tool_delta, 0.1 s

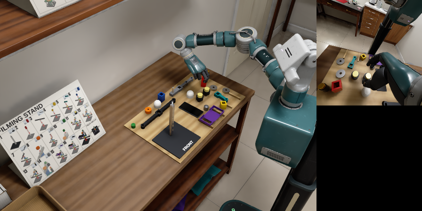R 236 1031 1314, 26 95 16, 57 -2 -82, 45, tips 15 17 124, 24 77 125, 6 77 125, -10 40 66, -21 39 60. Base. Camera 1179, 0 69 73, 100 -1 0

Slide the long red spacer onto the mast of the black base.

R526476527513505468499i500499500m500499500r500500500l501500500 B500500500
